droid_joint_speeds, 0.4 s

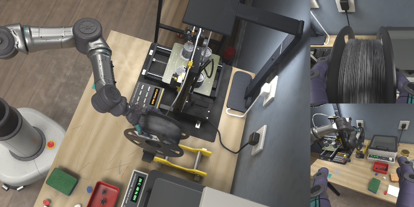R joints 148 49 71 134 102 20 -54, 256 9 475, 38 85 -36, 91 -42 -2, 83, tips 0 -50 96, 8 49 97, -8 49 97. L joints 61 78 125 97 36 74 -28, 401 477 298, 55 59 -59, 68 -73 -9, 62, tips 0 36 97, 8 -37 97, -8 -36 97. Torso joints 332. Camera 638 291 1198, -30 23 -93, 46 88 7

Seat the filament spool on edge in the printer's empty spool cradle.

[0.00, 0.00, 0.00, 0.00, 0.00, 0.00, 0.00, 0.00, 0.000, 0.000, 0.000, 0.000, 0.000, 0.000, 0.000, 0.000, 0.000, 0.02, -0.30, -0.08, -0.76, -0.27, -0.56, -0.06, 0.44, 0.000, 0.000, 0.000, 0.000, 0.000, 0.000, 0.000, 0.000, 0.000, 0.000]
